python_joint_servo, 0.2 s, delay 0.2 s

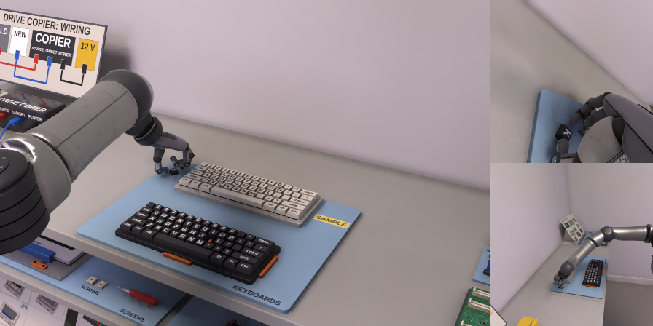R joints 97 -5 47 55 82 62 -77, 629 18 12, 0 0 -100, 82 -57 0, 14, tips 14 20 91, 14 58 92, 5 36 62, -9 34 55. Torso joints 730. Base. Camera -289 -711 671, 75 45 -48, 50 -87 -2
arm.servo_j([1.701, -0.083, 0.815, 0.967, 1.440, 1.090, -1.341])
arm.gripper.move(0.014)
arm.move_thumb(0.014, 0.020, 0.091)
arm.move_index(0.014, 0.058, 0.092)
arm.move_middle(0.005, 0.036, 0.062)
arm.move_ring(-0.009, 0.034, 0.055)
torso.move(0.730)
base.move(0.000, 0.000, 0.000)

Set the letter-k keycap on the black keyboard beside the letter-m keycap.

arm.servo_j([1.694, -0.082, 0.810, 0.969, 1.434, 1.084, -1.332])
arm.move_thumb(0.014, 0.021, 0.091)
arm.move_index(0.014, 0.059, 0.092)
